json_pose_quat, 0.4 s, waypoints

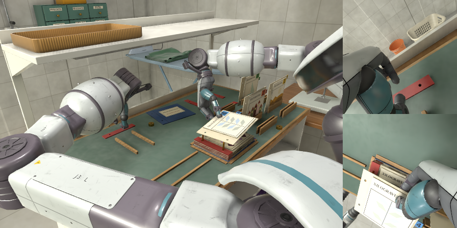R 673 -123 111, -96 -12 -26, 24 15 -96, 0, tips 27 68 145, 28 87 156, 6 82 154. L 899 228 34, 2 1 -100, -94 -33 -2, 14, tips 24 -34 133, 26 -82 135, 9 -54 93. Base. Camera -23 404 519, 82 -37 -43, -42 -91 -2
{"right": {"position": [0.673, -0.123, 0.111], "rotation": [0.431, -0.489, -0.624, 0.431], "gripper": 0.000, "thumb": [0.027, 0.068, 0.145], "index": [0.028, 0.087, 0.156], "middle": [0.006, 0.082, 0.154]}, "left": {"position": [0.899, 0.228, 0.034], "rotation": [0.010, -0.817, 0.577, -0.004], "gripper": 0.014, "thumb": [0.024, -0.034, 0.133], "index": [0.026, -0.082, 0.135], "middle": [0.009, -0.054, 0.093]}, "base": [0.000, 0.000, 0.000]}

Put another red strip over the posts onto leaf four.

{"right": {"position": [0.679, -0.124, 0.092], "rotation": [0.455, -0.487, -0.637, 0.388], "thumb": [0.028, 0.078, 0.140], "index": [0.029, 0.071, 0.152], "middle": [0.007, 0.076, 0.152]}, "left": {"position": [0.899, 0.228, 0.009]}}
